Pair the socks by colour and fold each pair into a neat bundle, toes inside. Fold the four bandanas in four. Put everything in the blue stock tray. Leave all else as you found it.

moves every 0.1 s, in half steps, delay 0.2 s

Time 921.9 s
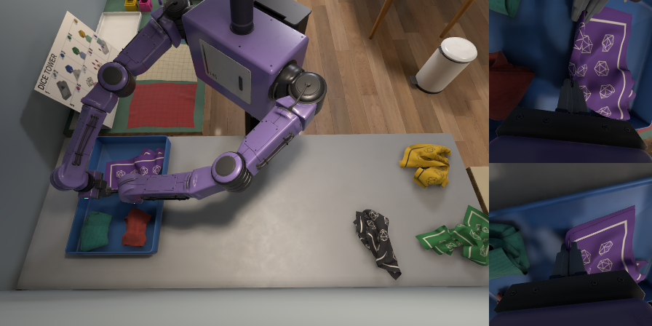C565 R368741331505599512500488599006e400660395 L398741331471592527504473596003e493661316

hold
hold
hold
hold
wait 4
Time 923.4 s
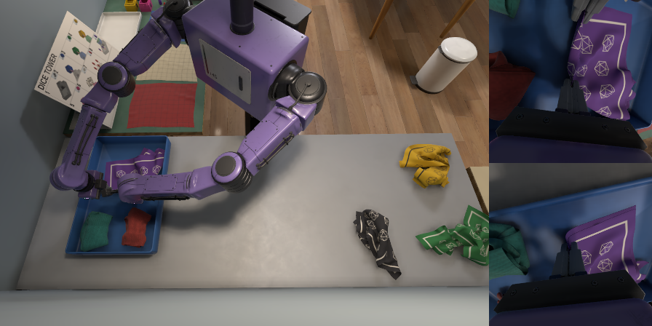C565 R368741330506599512500488599006e400660395 L398741331471592527504473596003e493661316

hold
hold
hold
hold
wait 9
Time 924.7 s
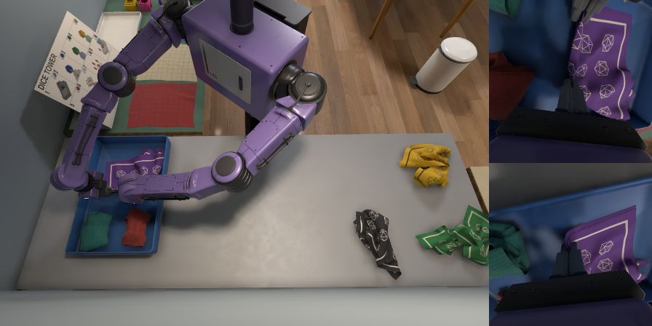C565 R368741330505599512500488599006e400660395 L398741331471592527504473596003e493661316

hold
hold
hold
hold
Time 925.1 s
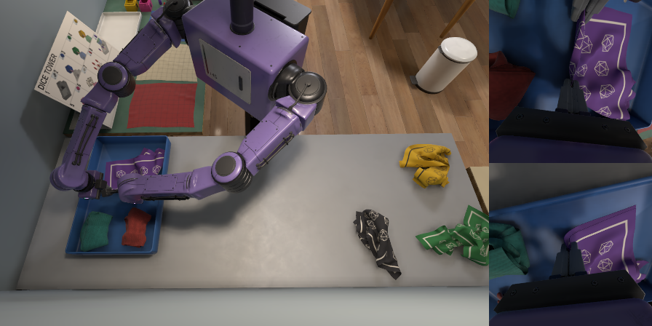C565 R368741331505599512500488599006e400660395 L398741331471592527504473596003e493661316

hold
hold
hold
hold
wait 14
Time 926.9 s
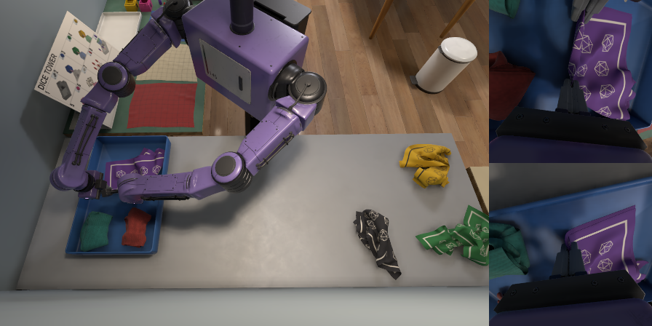C565 R368741330506599512500488599006e400660395 L398741331471592527504473596003e493661316

hold
hold
hold
hold
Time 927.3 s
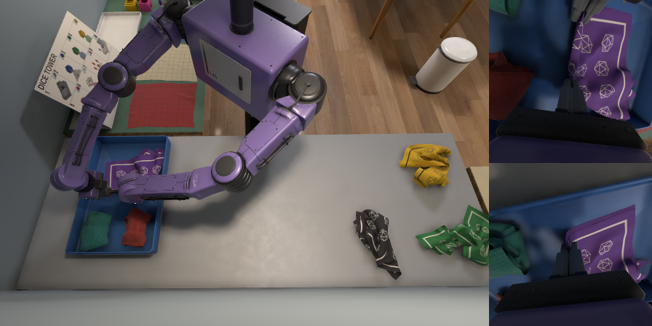C565 R368741330505599512500488599006e400660395 L398741331471592527504473596003e493661316

hold
hold
hold
hold
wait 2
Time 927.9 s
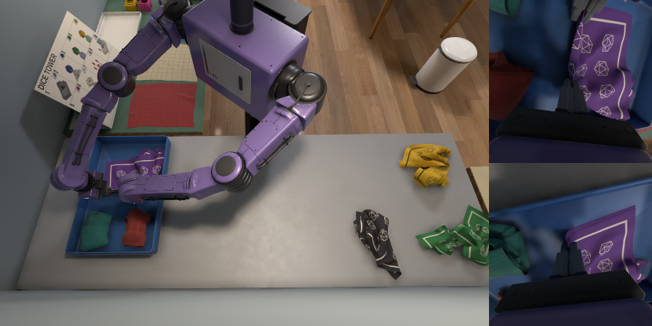C565 R368741330505599512500488599006e400660395 L398741331471592527504473596003e493661316

hold
hold
hold
hold
hold
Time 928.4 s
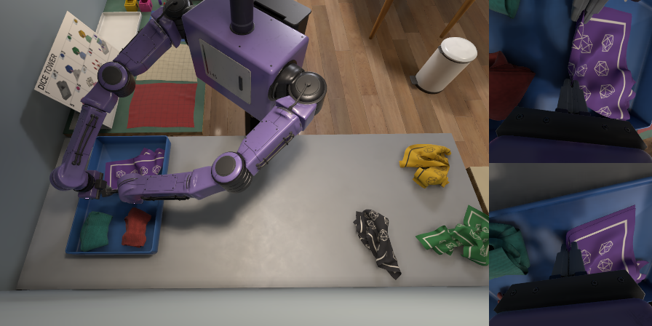C565 R368741330506599512500488599006e400660395 L398741331471592527504473596003e493661316

hold
hold
hold
hold
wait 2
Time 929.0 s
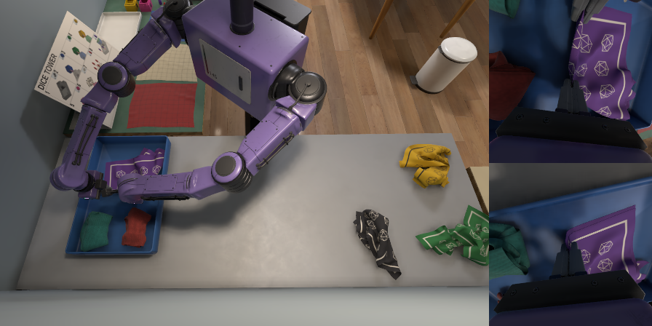C565 R368741330505599512499488599006e400660395 L398741331471592527504473596003e493661316

hold
hold
hold
hold
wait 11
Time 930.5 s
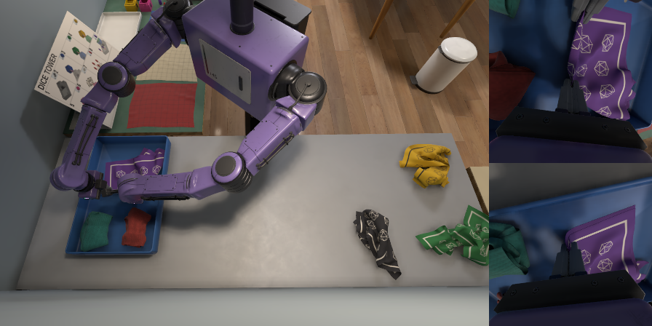C565 R368741330505599512500488599006e400660395 L398741331471592527504473596003e493661316

hold
hold
hold
hold
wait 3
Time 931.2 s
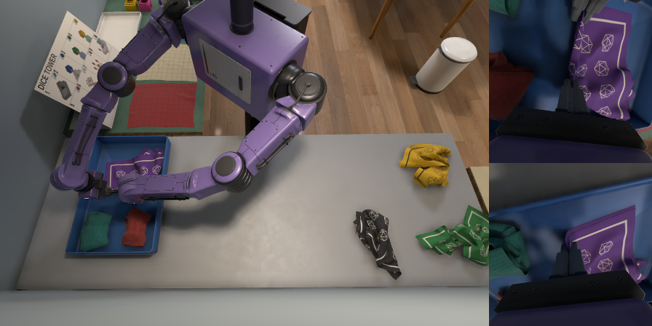C565 R368741330506599512500488599006e400660395 L398741331471592527504473596003e493661316

hold
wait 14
R501486504 L501488504498500501500
R501474509497500499500 L501474509496500501500
R501454516494500499500e443460552 L501454516492498503500
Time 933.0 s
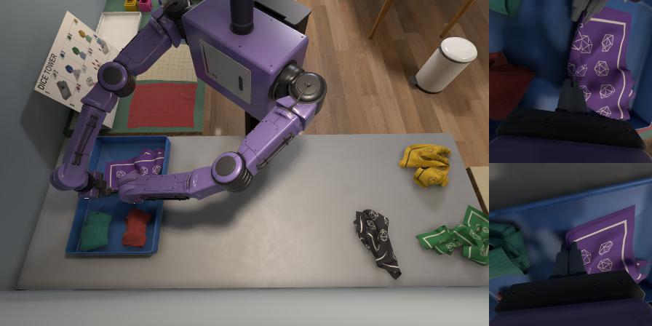C565 R368741330505599512500488599006e400660395 L398741331471592527504473596003e493661316

R504440524e440454561 L502440520490498502500
R507426524491500497500 L504428527488498504500
R504418531493500497500 L506420530486498505500
R507416531493500497500 L507418531486498505500
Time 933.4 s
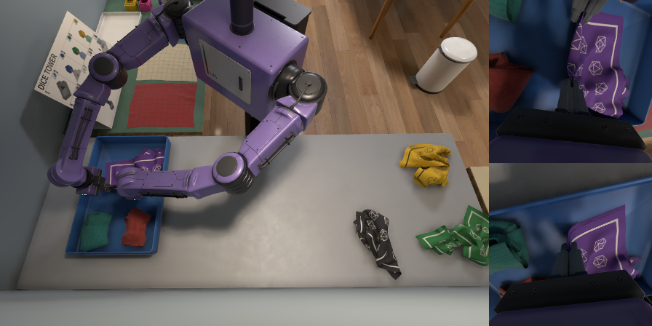C565 R368734333505599510500490600006e391652404 L398734333469592523503477597003e494654313

R508416533495500496500 L510416532486498505500
R510416532495500496500 L510416532488498504500
R510416532495500496500 L511416534489496505500
R513414532495500496500e478458556 L511414534489496505500
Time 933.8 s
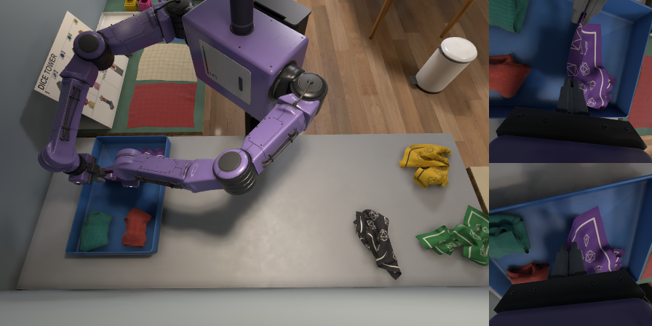C565 R369721338506600506500494600006e384643414 L399721338466593515503485599003e496644310

R514412534496500498500e482462554 L514412534487496506500
R518410534496498498500 L518410534486496505500
R520410532 L521412534486496505500
R526414533496496498500 L524414535489494505500
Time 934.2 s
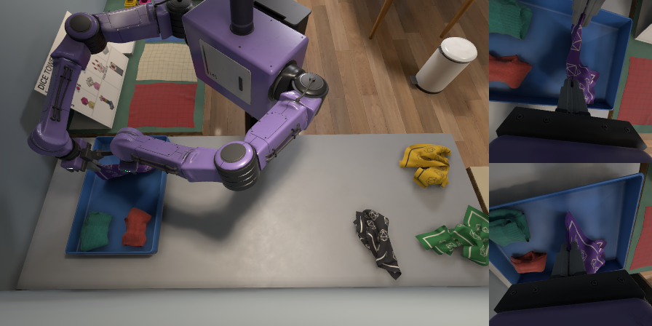C565 R371707343507600503500497600006e381636424 L401706344463593508501492600003e498632310

R527418532 L527420535491494504500
R530424533 L529426536493494505500
R532430532499496498500 L534432535
R539438531501496497500 L538438534498496501500
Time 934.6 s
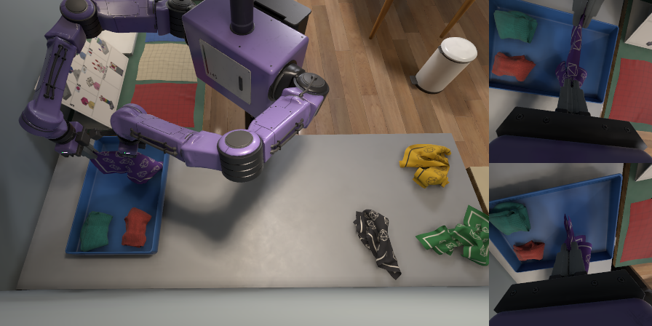C565 R375693348508600500498500600006e380629432 L405693349460592501498498600003e500622311

R546442531499494496500e500480532 L546442534501496497500
R559446529501494494500 L558446535503496493500
R569450530500494493500 L569450537506494491500
R581456529502492492500 L581454536508494490500
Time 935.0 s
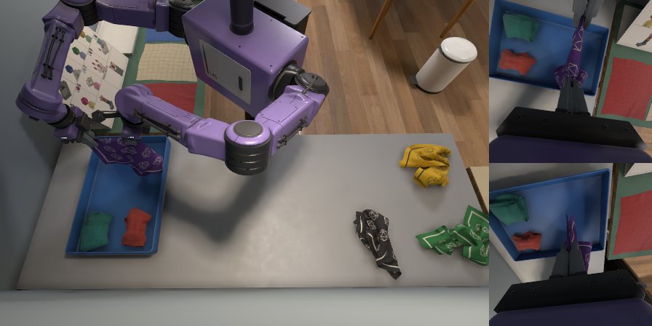C565 R381683353509600500496501600006e380625438 L412682355460591499496499600003e504616312

R587460527503492491500 L587462534508494487500
R590470525503492491500 L588472532510494486500
R588482522503494491500 L588484529510496486500
R587500520502494489500e499500506 L587500527513496486500
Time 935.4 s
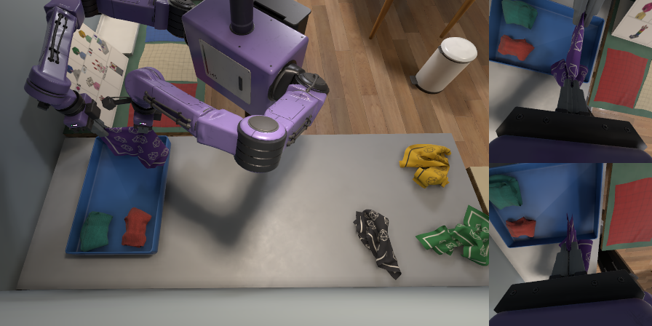C565 R394675358512599501491500600006e381621441 L424675361464593501492496600003e511611310

R587516520503494486500 L585516528515496487500
R587532520501494484500 L587532527519496485500
R587542520503494483500 L586544526521498485500
R583552515503494486500 L582552521521498485500
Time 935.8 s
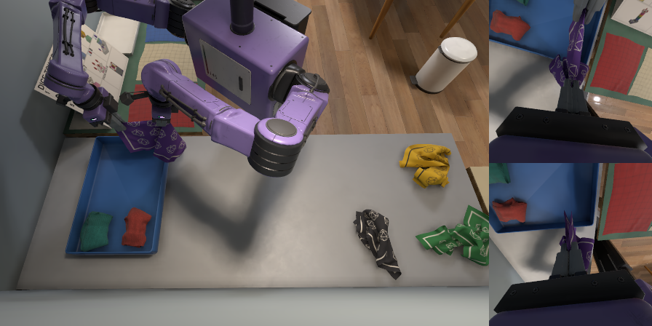C565 R408675361518598502488500599006e381621442 L438675365471595507490490599003e518612306

R578556511502496489500 L579558516521500488500
R571562504502496492500 L572562509518498490500
R562562498e497526468 L564564502515498494500
R554568490499496496500e497530463 L553566492513498498500
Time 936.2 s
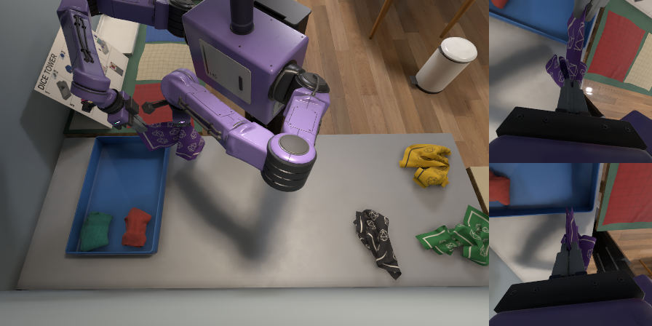C565 R422684364525597504485500599006e380624440 L452683368478596518488479597003e525619300

R547572480e500534451 L545572481512498499500
R540576470 L541576472510500500500
R537578462 L537578465508500502500
R534574457 L533574460
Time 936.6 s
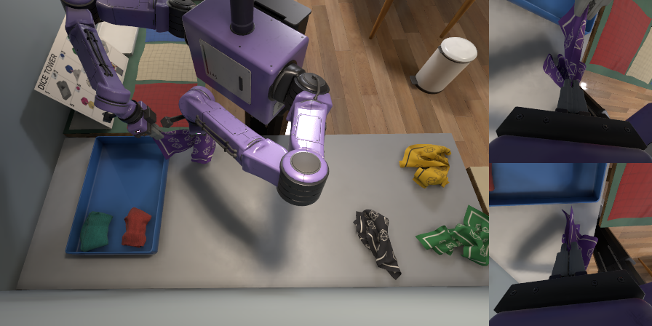C565 R431695362527596505483500599006e380629433 L460695367479595525486472595003e533627296

R530570455498500501500 L531572457501498502500
R525566448499500503500 L529566451499498503500
R522562444498500504500e521536432 L526562446498498504500
R520560435499500506500 L522558436
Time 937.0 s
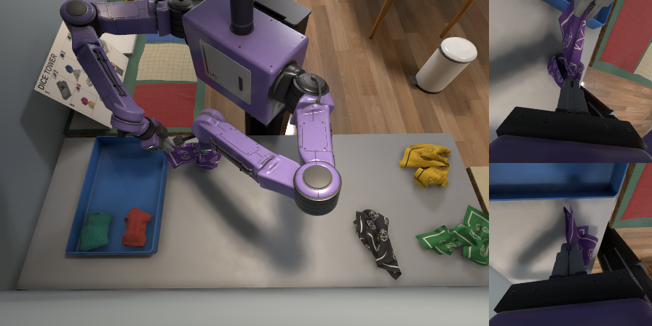C565 R436707355527596505483500598006e382633422 L466707360478594528486469594003e542633294

R519556429497500507500 L520556430495498503500
R518556424497500507500 L518556424495498503500
R517554423496500508500 L518554424493498505500
R515552424497500509500 L517552423
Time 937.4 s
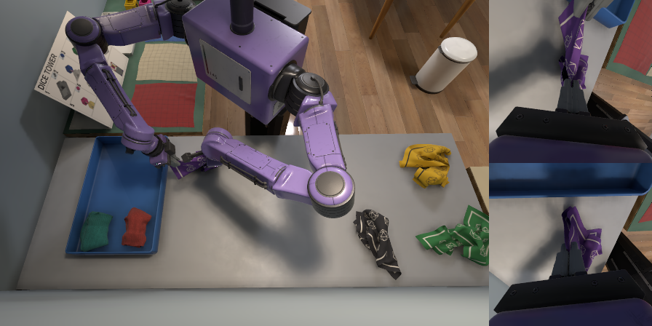C565 R440717345525597505482499598006e387639410 L469716350476593526486470594003e551637294

R515550424495500511500 L518552424493500505500
R515550424497500509500e552536435 L518550424493498505500
R515548424497500509500e555540440 L516550425493498505500e536516507
R515548424497500509500 L516548425493498505500e532514507
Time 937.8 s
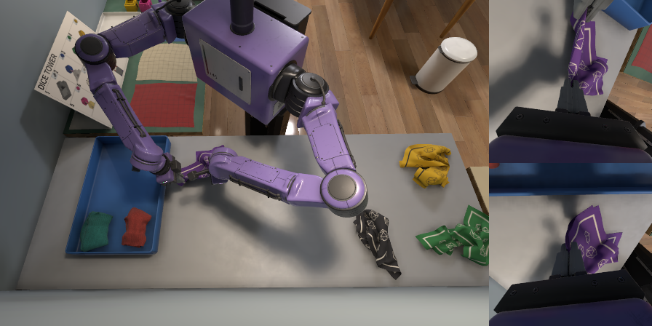C565 R442725332520598504482499598006e395643398 L472725338473593523487472595003e558641295

R516546421495502511500 L515548424493498505500e526512506
R516546421495500511500 L517546423495498506500e527514508
R514544422495500511500 L517544423
R515542424494500509500 L516542425498500504500
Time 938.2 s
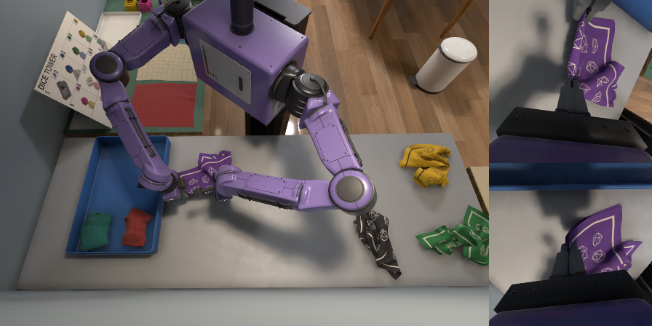C565 R445733320515599504482499598006e406650388 L474733326471593520486475596003e563643296

R513538430496500508500 L513540430498500504500
R509532440497500507500 L511532442
R507524454 L508526455
R504514471498500504500 L505514472
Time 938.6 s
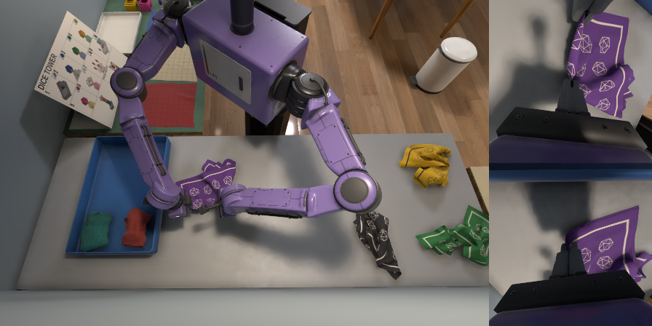C565 R448740308511599503482499598006e420657381 L477740313468593519487476596003e566645297

hold
hold
R497500499
hold
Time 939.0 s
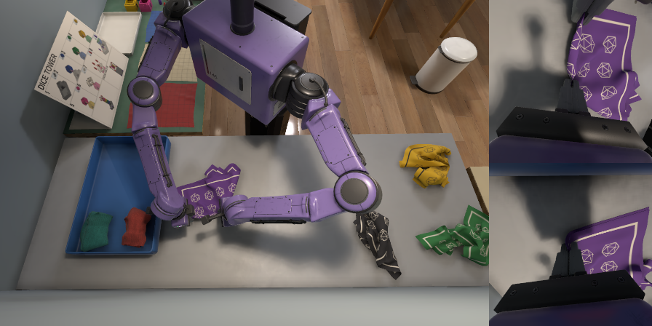C565 R448743303509600502482500598006e425660379 L478743309468593519487476596003e566646297

hold
hold
hold
hold
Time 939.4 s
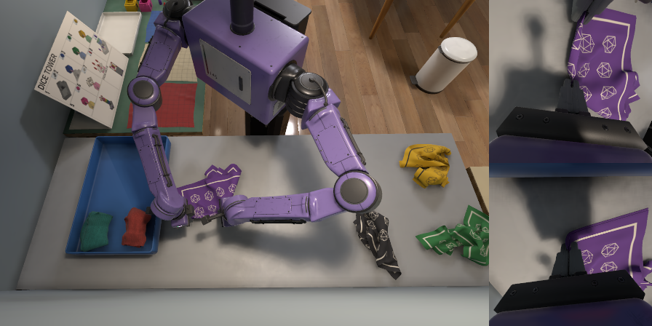C565 R448743303508600502482500598006e425660379 L478743309468593519487476596003e566646297

hold
hold
hold
hold
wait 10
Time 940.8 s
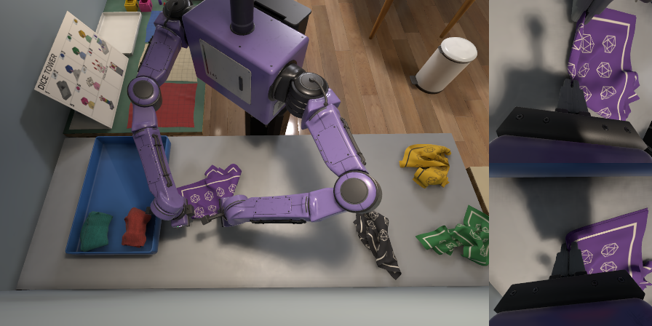C565 R448743303509600502482500598006e425660379 L478743309468593519487476596003e566646297

hold
hold
hold
hold
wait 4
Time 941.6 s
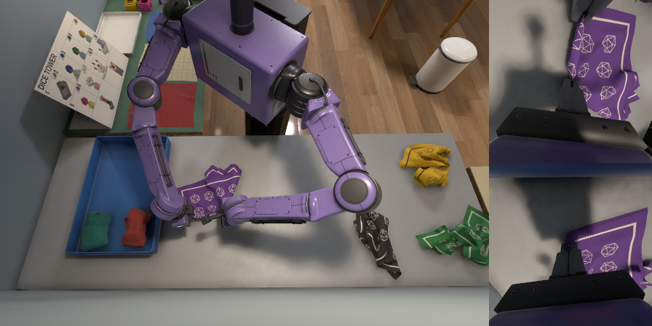C565 R448743303509600502482500598006e425660379 L478743309468593519487476596003e566646297

hold
R500500500500502500500
R500500500
hold
R500500500500500500510 L500502500500500500510
R499500498500500500504 L499502498500500500506
R499502498 L501502497500500500505
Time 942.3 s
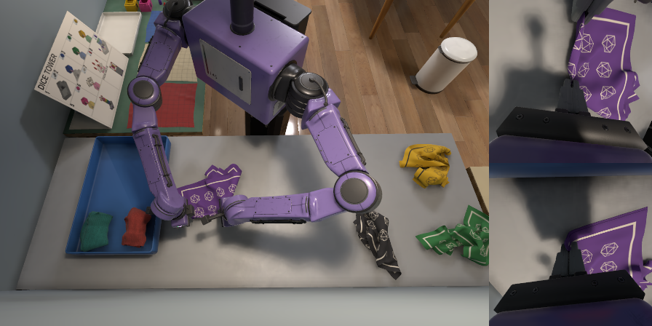C565 R448743303509600502483500599016e425660379 L478743309468593519487476596014e566646297

R499502496500500500503 L499502496
R501504497500500500518 L501502497500498500509
R499504496 L499504496
hold
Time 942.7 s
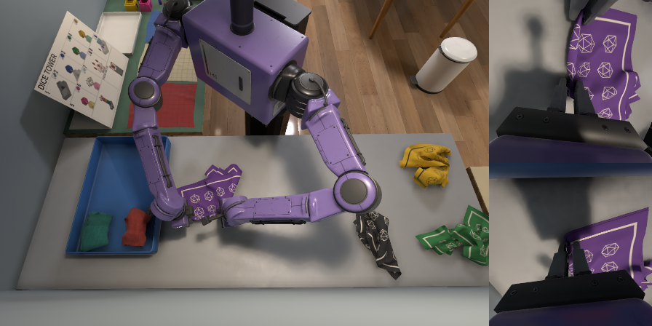C565 R448743303509600502483500598027e426660379 L478743308468593519487476596028e566646297

R501502497
hold
L500500500
hold
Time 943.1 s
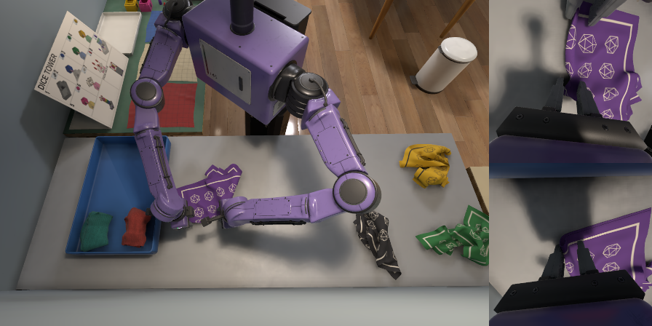C565 R448744302509600502483500598027e427661379 L478743308468593518486476596028e565646297

hold
R498482497500502500505 L502484496494502499505
R497464495499504498512 L504464492488504496512
R495442493499508498500 L505442487481508494500
R494430495501512497500 L503430483480512492500
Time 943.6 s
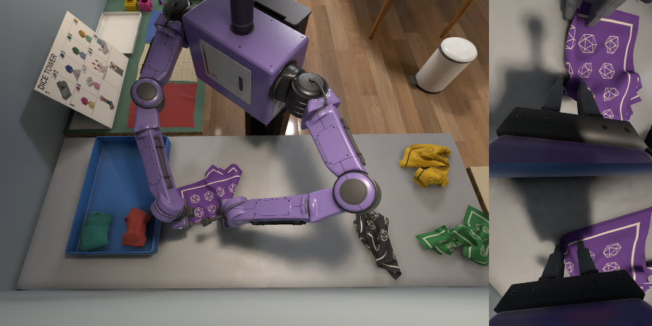C565 R448743302509600502483500599040e427659379 L478743308468593518487477596040e566645297

R492434498501520497500e470466506 L499434481482518491500
R487444502502526496500 L496446481484524491500
R482460513501532494500 L492458481487530492500
R476468522501538494500 L485468481488536494500
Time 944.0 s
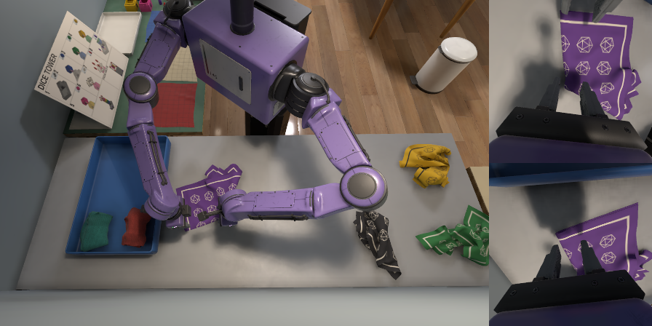C565 R447732301510600501491500600039e422653379 L478732305472596509493488599040e568640298

R473474531498544494500 L479474483489542495500
R471478539498546494500 L474478487489546498500
R474484543498548494500 L472484488489548498500
R476488543501548494500 L470488489492548498500
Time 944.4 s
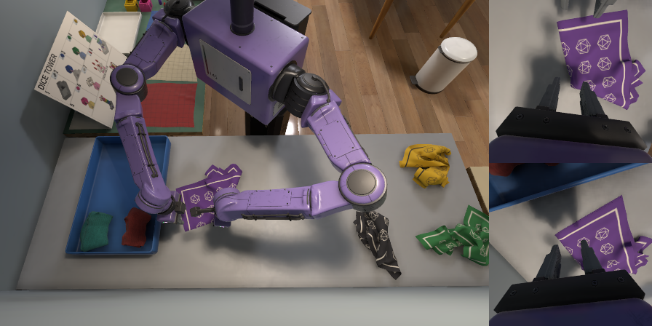C565 R443727304513599498513501599039e412647384 L476727302478597508513495599040e563636296

R482494541501548494500e453470535 L469494490492546498500
R486496539499546496500e456478535 L470496492493544497500
R489500540499544496500e461478535 L468498496495544496500
R489500540498544497500e465470534 L466498497498544497500
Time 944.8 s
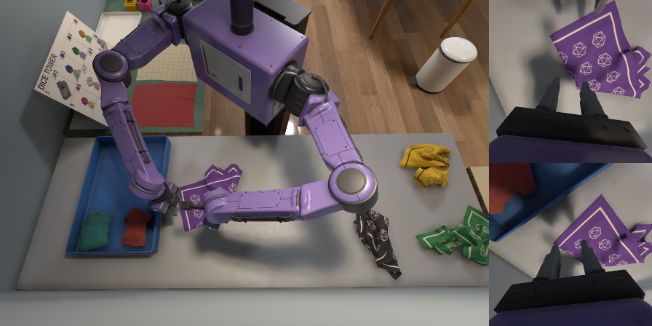C565 R440725311514599493539501592039e404642390 L471725300481598509539500592040e556634295

R492500542498544497500e470470531 L464500498499544498500
R494500541498544497500 L463500499499544498500
R497500541497544495500 L463500499499544498500
R497500541498544494500 L463500499499544498500
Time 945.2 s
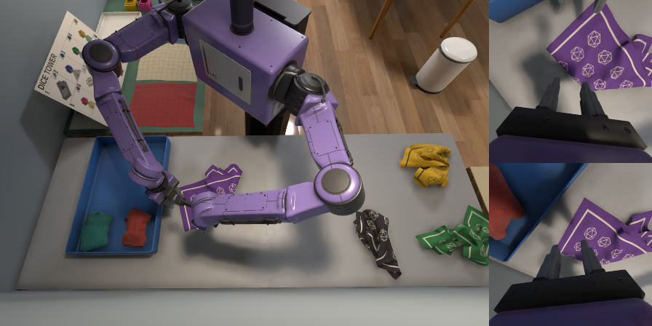C565 R438725318514598488561501579039e398637395 L466725299485598511561500580040e548633294

R500502539499542496500 L464502501499544498500
R503504539499542496500 L466504504496544498500
R506510537501542497500 L466510504496544498500
R511514536502544499500e502474506 L467514506496544498500
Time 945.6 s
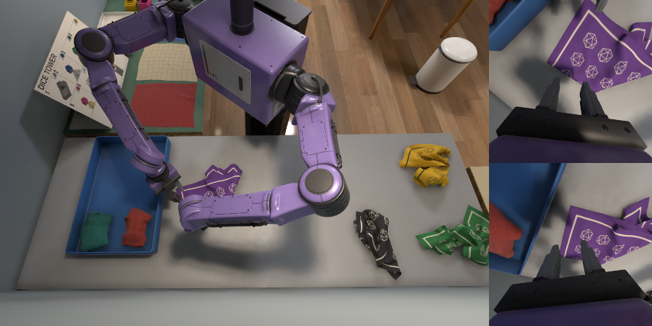C565 R438725324513598484578500562039e396632399 L460725299489598514578500562040e540633294

R512518535502542499500 L467518506497542499500
R514520531501540502500 L470520506497538499500
R513518525501532502500 L476518507497532499500
R512516521501526502500 L482516505497526499500
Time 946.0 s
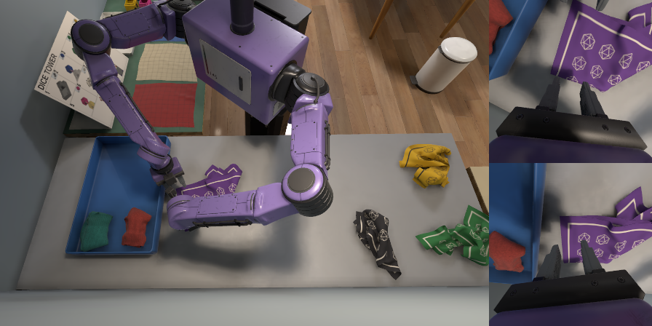C565 R439727330509598481591499541039e397627400 L454727300494599514591500541040e531635295

hold
L494504502
R499500503500502500500
hold
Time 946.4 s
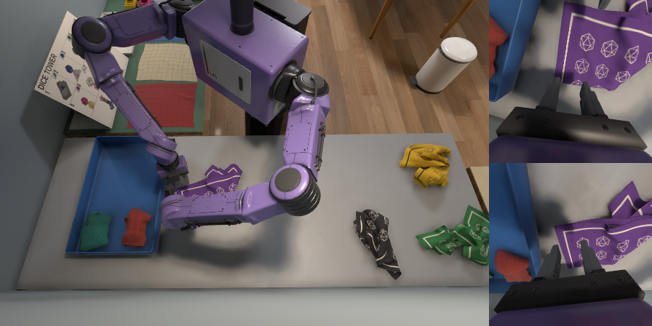C565 R441730333506598480596500528039e399625398 L451730301496599513596500528040e528636295

R500500500
hold
R500506500 L500504500
R499512498 L496512501
R497524495501498502500 L493524500500498500500
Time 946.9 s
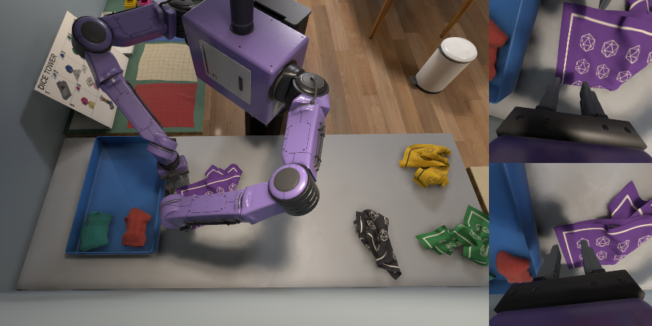C565 R441730333506598480596500528039e399625398 L451730301496599513596500528040e528636295

R494534492 L488536501
R493544490503498501500 L488546501
R495552493e503538486 L490552500500498500500
R497554495e503542486 L493554500
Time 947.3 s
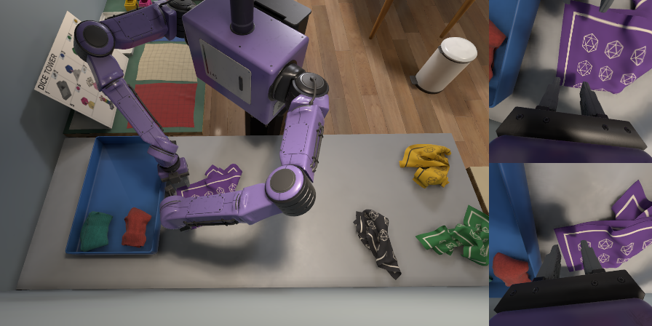C565 R440735332505598481596500529039e400628396 L450735301496599513596500528040e525639296

R497552499500498500500e502538489 L496552501
R498544501e503530491 L498544501
R500532500e504522492 L501534502
R502520499e502512496 L500522500
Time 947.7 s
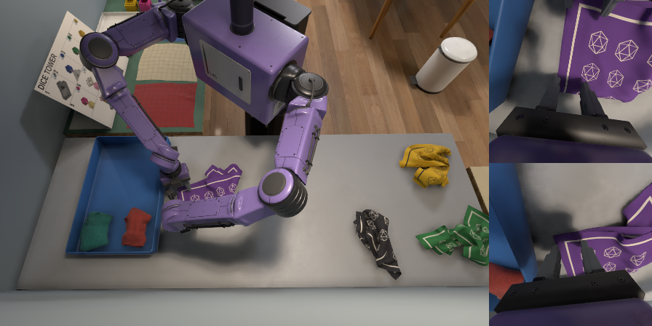C565 R440743332506598482596500529039e400635394 L449743301496599514596500529040e522644296

R500514500e502510496 L500516500
R500510500e502508496 L500510500
Re500502500
hold
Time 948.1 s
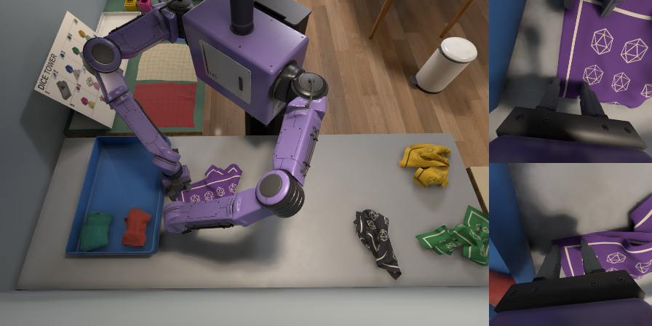C565 R440746332506598482595500530039e401637393 L449746301496599513596500529040e521646296

hold
hold
hold
R500506500500500500494 L502506499502500499494
hold
